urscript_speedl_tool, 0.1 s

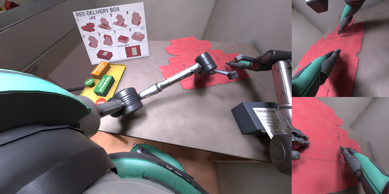R 473 444 412, 0 100 -1, 29 1 96, 30, tips 56 104 74, 27 143 97, 9 155 99, -18 145 98, -40 122 87. L 282 444 386, 1 100 2, -59 2 -81, 28, tips 56 -104 74, 27 -142 99, 6 -152 104, -17 -143 100, -40 -123 85. Base. Head 29 49. Camera 1254, -6 83 55, 100 7 0

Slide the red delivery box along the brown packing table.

speedl(in_tool([-0.011, -0.025, -0.067, 0.17, 0.08, 0.23]), a=5) # right
rq_move(178) # right
set_thumb([0.000, 0.000, 0.000]) # right
set_index([0.000, 0.000, 0.000]) # right
set_middle([0.012, -0.022, -0.001]) # right
set_ring([0.000, 0.000, 0.000]) # right
set_little([0.000, 0.000, 0.000]) # right
speedl(in_tool([-0.064, 0.016, -0.084, -0.21, -0.04, 0.13]), a=5) # left
rq_move(215) # left
set_thumb([0.000, 0.000, 0.000]) # left
set_index([0.000, 0.000, 0.000]) # left
set_middle([-0.011, 0.002, 0.003]) # left
set_ring([0.000, -0.016, -0.005]) # left
set_little([0.000, 0.000, 0.000]) # left
set_base([0.000, 0.000, 0.00])
set_head([0.00, 0.00])
